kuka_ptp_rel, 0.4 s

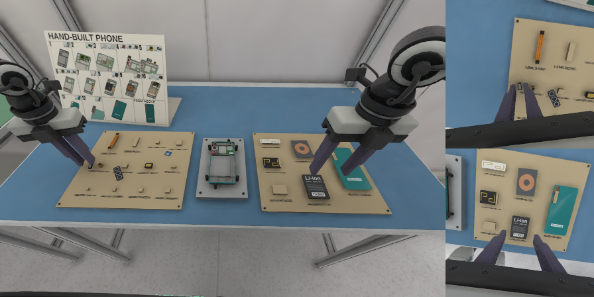R joints 119 55 -118 117 -76 80 -124, 399 -248 99, 0 1 -100, 1 -100 -1, 66. L joints 91 70 -96 95 -90 85 -140, 453 423 31, 0 0 -100, 28 -96 0, 19. Torso joints 382. Base. Head 2 50. Camera 147 3 459, 65 2 -76, 3 -100 0

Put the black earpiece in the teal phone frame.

L: PTP_REL {A1 -1.64, A2 -0.17, A3 -0.49, A4 -0.24, A5 -0.69, A6 -1.99, A7 0.01}
